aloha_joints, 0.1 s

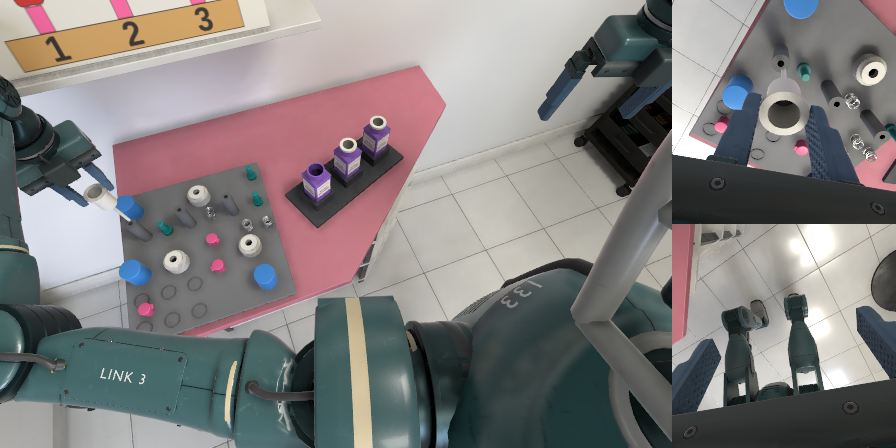R joints 129 38 -100 104 -57 97 -115, 392 -139 357, 0 0 -100, 0 -100 0, 110. L joints 91 85 -80 69 86 -100 23, 372 641 207, 1 0 -100, 65 -76 1, 37. Torso joints 366. Base. Camera 54 235 705, 44 -2 -90, -4 -100 1
[1.585, 1.492, -1.401, 1.203, 1.509, -1.738, 0.410, 0.34, 2.243, 0.656, -1.740, 1.809, -1.000, 1.690, -2.000, 1.00, 0.366, 0.000, 0.000, 0.000]

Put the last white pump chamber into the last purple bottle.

[1.625, 1.470, -1.346, 1.305, 1.504, -1.840, 0.530, 0.29, 2.243, 0.656, -1.740, 1.809, -0.999, 1.690, -2.000, 1.00, 0.366, 0.000, 0.000, 0.000]
